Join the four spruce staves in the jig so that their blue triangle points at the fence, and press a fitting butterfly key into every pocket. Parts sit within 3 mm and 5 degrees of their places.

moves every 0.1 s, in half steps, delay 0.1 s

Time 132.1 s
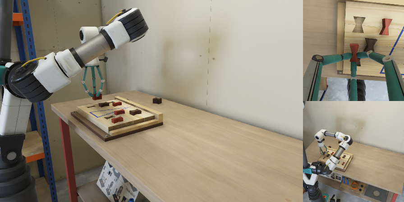C515 R424566529501600501515501401012t500490699i511508700m488507699e481485461

R480526464
R489524484499506502500i486487493
R495516497499502502500
hold
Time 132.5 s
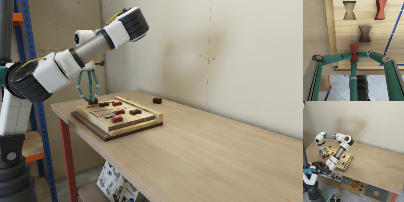C515 R421570524500600500510500401012t500490699i512507700m489507699e481486460

hold
hold
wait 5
R487500494500502493500
R477502491501504487500
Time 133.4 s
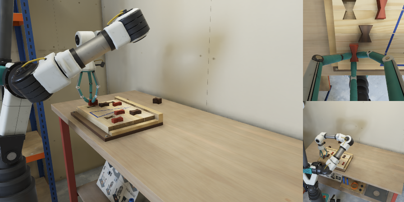C515 R421570524500600500510500401012t500490699i512507700m489507699e481486461

R476504490
R483504494
R492506497
R498508499i485488493m511493496
